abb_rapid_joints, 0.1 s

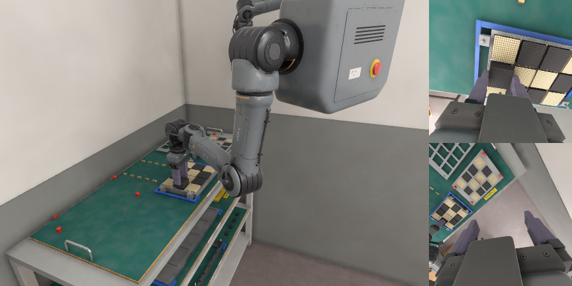R joints 121 22 -123 84 -73 30 149, 560 -173 399, 0 0 -100, 0 -100 0, 94. L joints -2 5 -3 103 24 -101 10, 413 278 68, 0 0 -100, 50 -87 0, 46. Torso joints 536. Base. Camera -454 726 656, 74 -53 -41, -59 -81 -3
T_ROB_R: MoveAbsJ [121.0,21.9,-122.7,84.4,-72.9,30.4,148.7], vmax, fine, tool0;
T_ROB_R: g_MoveTo 94.0;
T_ROB_L: MoveAbsJ [-2.3,4.7,-3.5,103.2,23.7,-101.4,10.2], vmax, fine, tool0;
T_ROB_L: g_MoveTo 46.3;
Set_torso [536.1];
Set_base [0.0,0.0,0.0];

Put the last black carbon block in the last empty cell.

T_ROB_L: MoveAbsJ [-2.2,4.5,-3.2,102.8,23.7,-101.0,10.0], vmax, fine, tool0;
T_ROB_L: g_MoveTo 40.4;
